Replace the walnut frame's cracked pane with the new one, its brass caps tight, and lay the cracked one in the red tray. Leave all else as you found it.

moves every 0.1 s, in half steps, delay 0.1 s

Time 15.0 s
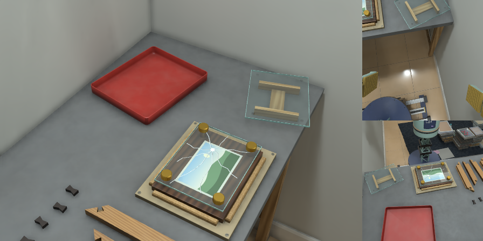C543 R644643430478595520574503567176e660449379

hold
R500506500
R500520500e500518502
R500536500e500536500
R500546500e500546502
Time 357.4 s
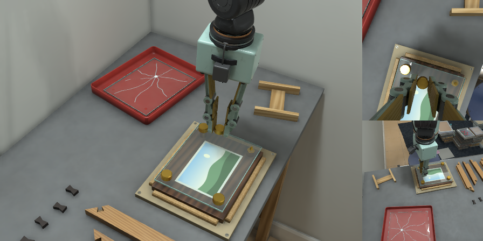C543 R532677439499600501598501479024e578492391

R568504475498428496500
R556510480498438496500
R539512485498454496500
R523512492498472498500
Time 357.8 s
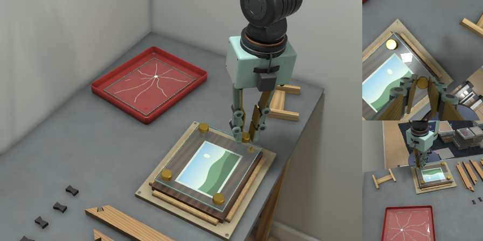C543 R545678433499600500596501527024e582489392

R508512497500488498500
R504508498500496498500
R500504500
hold
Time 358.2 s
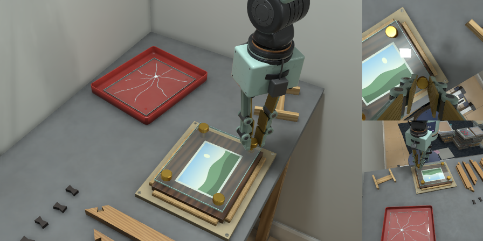C543 R547680433500600500593500536024e582490392

hold
hold
R500502500
R500506498
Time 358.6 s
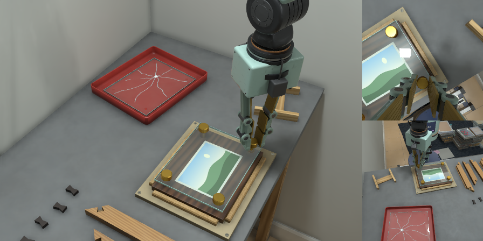C543 R547680433500600500593500536024e582490392

R502508498
R502508500
R500508500
R500506500
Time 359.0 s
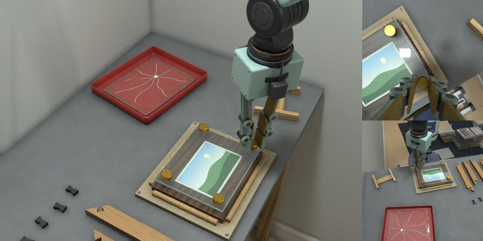C543 R547682433500600500593500536024e581491393

R500504500
R500502500
hold
hold
R500502500500534500500
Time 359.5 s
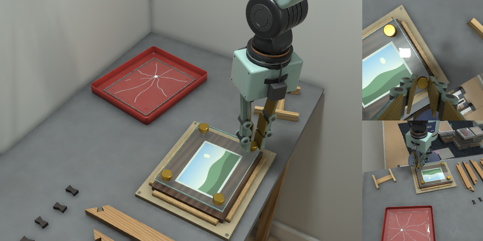C543 R547682433500600500593500536024e581492394

R500502500500568500500
R500502500500582500500
R500502500500584500500
R500502500500584500500
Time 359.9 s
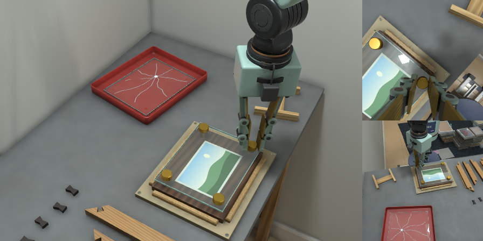C543 R547682433500600500600500497024e581492394

R500502500500584500500
R500502500500584500500
R500502500502584500500
R502502500500582500500
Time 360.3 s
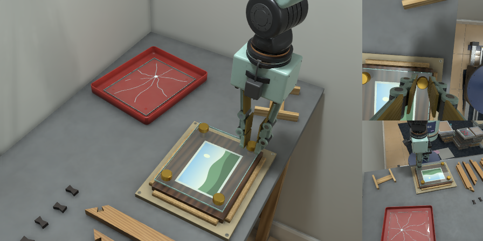C543 R547682433500600500579500439024e581492394

R500502500500582500500
R502502500500582500500
R500502500500584498500
R502502500500584500500
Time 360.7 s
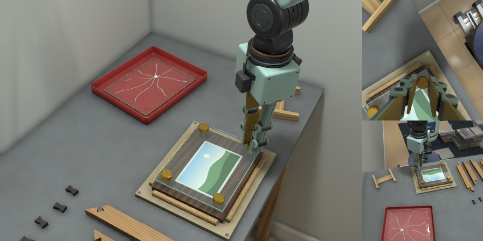C543 R547682433500600500529500404024e581492394

R500502500500582502500
R502502500500582500500
R500502500500584498500
R500502500500582498500
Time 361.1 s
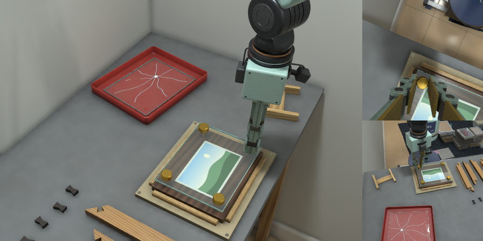C543 R547682433500600500467500405024e581492394

R500502498500582500500
R500502500500582502500
R502502500500584500500
R502502500500584500500
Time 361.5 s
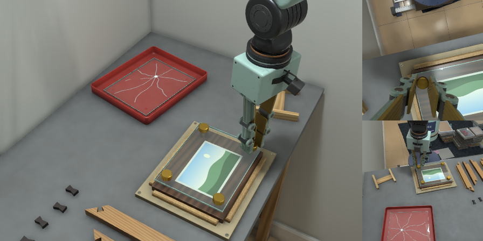C543 R547682433500600500414500449024e581492394

R500502498500582500500
R500502498500582500500
R500502498500582500500
R500502500498582500500
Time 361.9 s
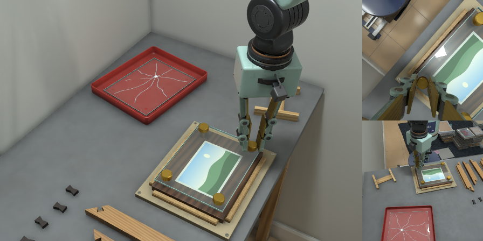C543 R547683433500600501400500508024e581492393

R500502500500584500500
R500502500500584500500
R500502498500582500500
R500502500500582502500
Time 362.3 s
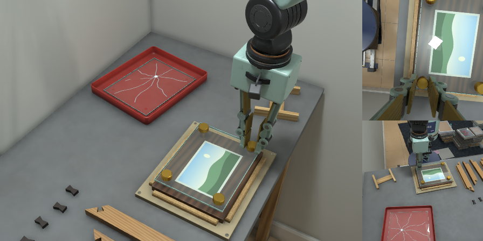C543 R547683433501600501424500565024e580492393

R500500500500584502500
R500500500500584500500
R500500500500582500500
R500500500500582500500
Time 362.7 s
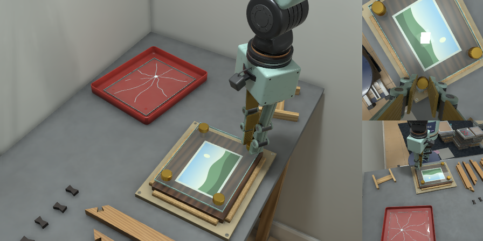C543 R547683433500600500469500595024e581492394

R500502500500578500510
R500502500500550500509
hold
hold
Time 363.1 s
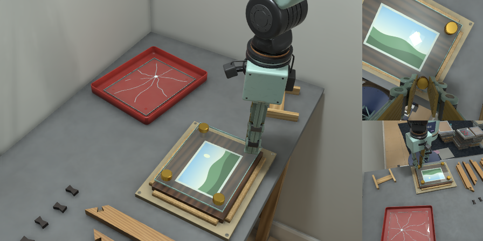C543 R547683433500600500520500598024e581492394

hold
hold
hold
hold
R500498500500466500500
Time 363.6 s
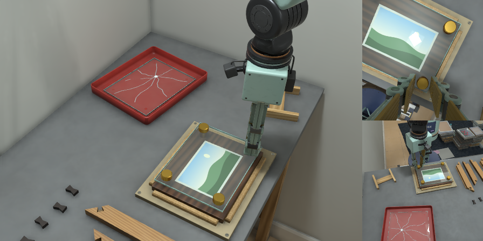C543 R547683433500600500520500598033e581492394

R500500500500432500500
R500500498500416500500
R500500500500416500500
R500500500500418500500
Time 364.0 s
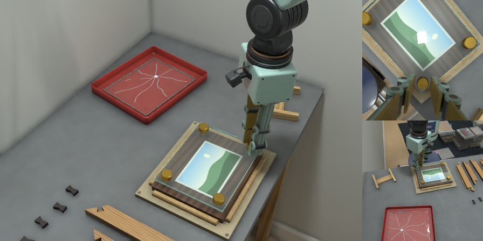C543 R547683432500600500465500594033e581492394

R500500500500418500500
R500500500500416500500
R500500500500416500500
R500500500500418500500
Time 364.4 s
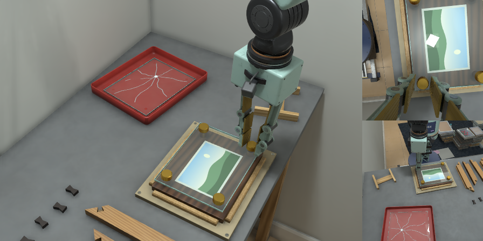C543 R547683433500600500417500556033e581492394

R500500500500418500500
R500500500500418500500
R500500500500418500500
R500500500500416498500
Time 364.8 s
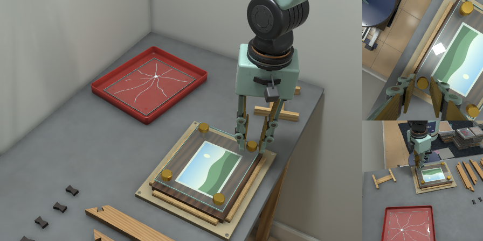C543 R547683433500600500400500505033e581492394

R500500500500416498500
R500500500498418500500
R502500500498418500500
R500500500500418500500
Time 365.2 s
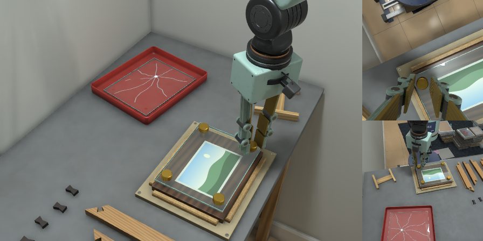C543 R547683433500600500421500439033e581492394

R498500500500418500500
R500500500500416500500
R502500500500416500500
R500500500500418500500
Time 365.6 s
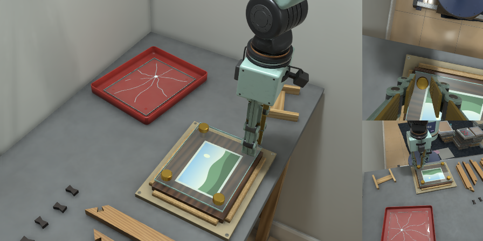C543 R547683433500600500464500407033e581492394

R500500500500418500500
R500500500500418500500
R500500500500418500500
R500500500500418500500
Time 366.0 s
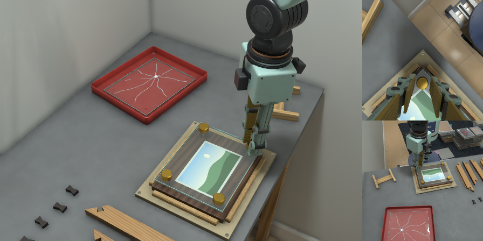C543 R547683433500600500532500405033e581492394

R500500500500418500500
R500500500500416500500
R500500500500416500500
R500500500500418500500
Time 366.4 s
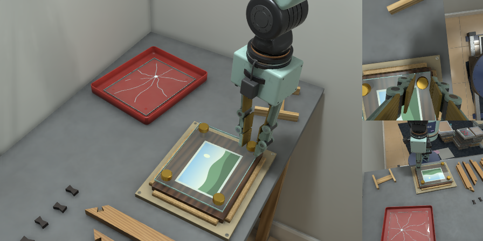C543 R547683433500600500577500436033e581492394

R500500500500418500500
R500500500500418500500
R500500500500418500500
R500500500498418500500
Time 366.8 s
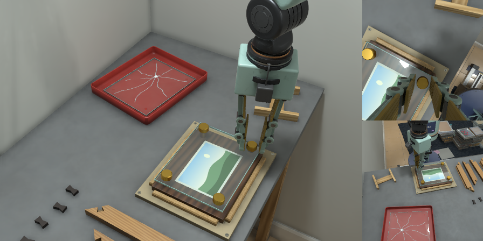C543 R547683432500600500600500500033e581492394

R500500500498422500466
R500500500500452500500
R500500500
hold
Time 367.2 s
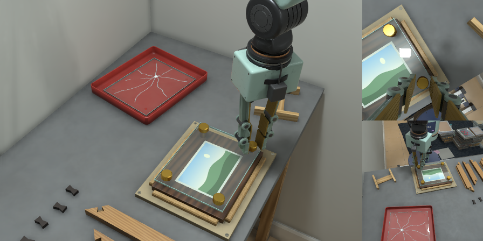C543 R547683432500600500593500536027e581492394

R500500500500500500500
hold
hold
hold
R500500500500536500500
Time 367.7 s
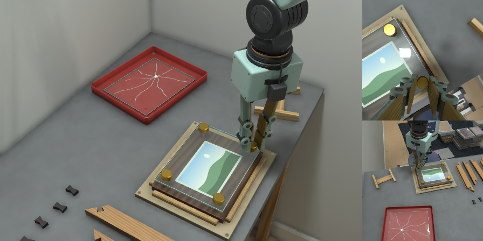C543 R547683432500600500593500536024e581492394

R500500500500570500500
R500500500500582500500
R500500500500582500500
R500500500500584500500
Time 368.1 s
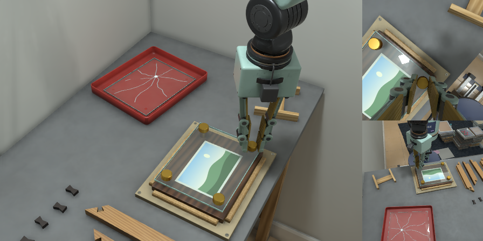C543 R547683432500600500599500489024e581492394

R500500500500584500500
R502500500500582500500
R502500500500582500500
R502500500500584500500
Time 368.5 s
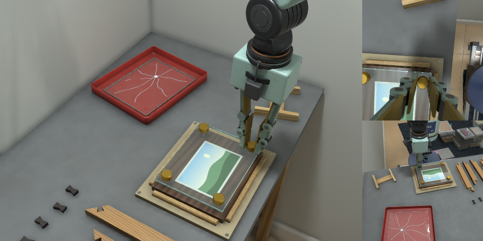C543 R547683432500600500579500439024e581492394

R502500500500584500500
R502500500500582500500
R502500500500582498500
R502500500500582498500
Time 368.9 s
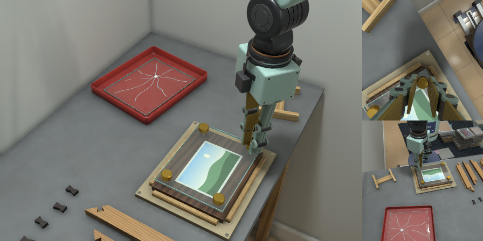C543 R547683433500600500521500402024e581492394

R502500500500582498500
R502500498500582500500
R500500498500582500500
R500500500500584500500
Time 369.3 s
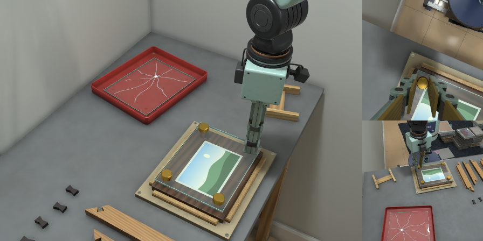C543 R547683433500600500460500408024e581492394

R500500500500584498500
R500500500500582498500
R500500498500582500500
R500500500500584500500
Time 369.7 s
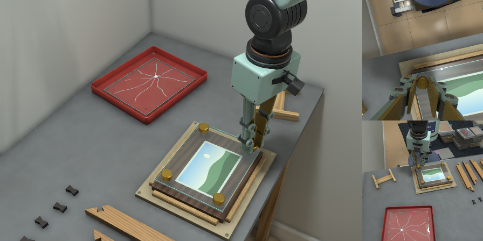C543 R547683433501600500418500442024e580492394

R500500500500584500500
R500500500500582500500
R500500498502582500500
R500500498500582500500
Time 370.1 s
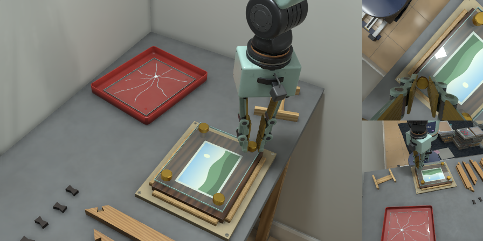C543 R547683433500600500400500508024e580492394

R500500500500582500500
R500500500500584500500
R500500500500584500500
R500500500500582502500
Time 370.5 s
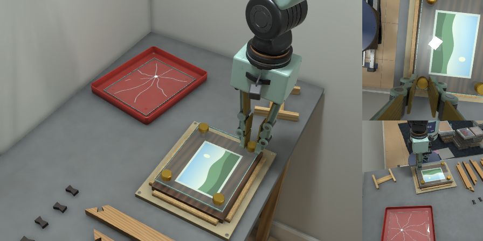C543 R547683433501600501424500565024e580492394

R500500500500582502500
R500500500500584500500
R500500500500582498500
R500500500500582500500
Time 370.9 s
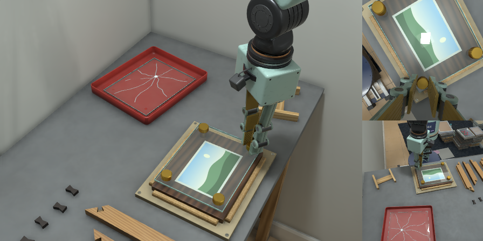C543 R547683433500600500476500597024e580492394

R500500500500578500510
R500500500500548500500
R500500500500516500500
R500500500500502500500
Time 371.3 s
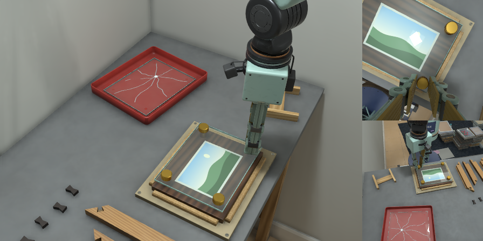C543 R547683433500600500520500598032e581492394

hold
hold
hold
R500500500500464500500
R500500500500430500500
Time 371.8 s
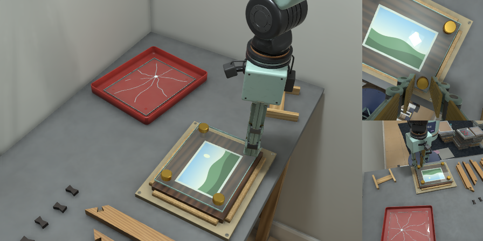C543 R547683433500600500521500598034e581492394

R500500500500416500500
R500500500500418500500
R502500500500418500500
R502500500500416500500
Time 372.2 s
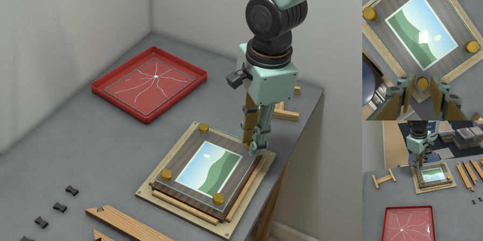C543 R547683433500600500458500591034e580492394

R500500500500416500500
R500500500500418500500
R500500500500418500500
R500500500498418500500
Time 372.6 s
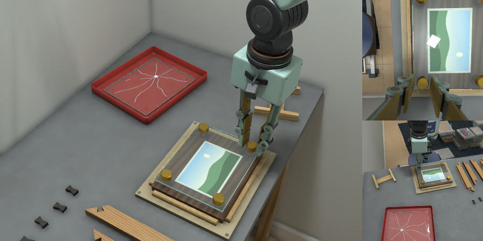C543 R547683433500600500417500556034e581492394

R500500500498418500500
R500502500500418500500
R500500500500418500500
R500500500500416500500
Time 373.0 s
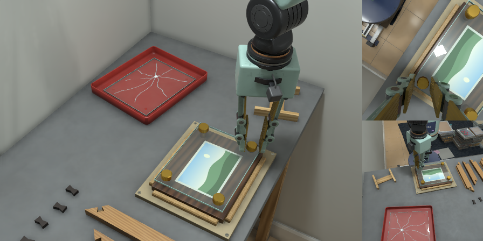C543 R547683433500600500401500490034e581492394

R500500500500416500500
R500500500500418500500
R500500500500418500500
R500500500500418500500
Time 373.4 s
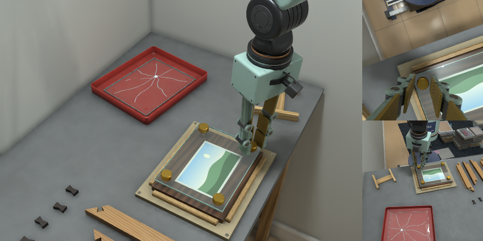C543 R547683433500600500420500439034e581492394

R500500500500416500500
R500500500500418500500
R500500500500418500500
R500500500500418500500
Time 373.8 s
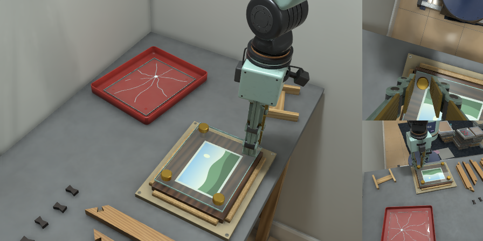C543 R547683433500600500478500402034e581492394

R500500500500418500500
R500500500500416500500
R500500500500416500500
R500500500500418500500
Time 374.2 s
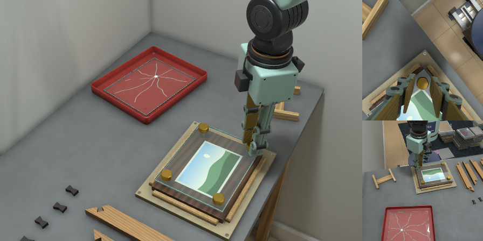C543 R547683433500600500532500405034e581492394

R500500500500418500500
R500500500500418500500
R500500500500418500500
R500500500500416500500
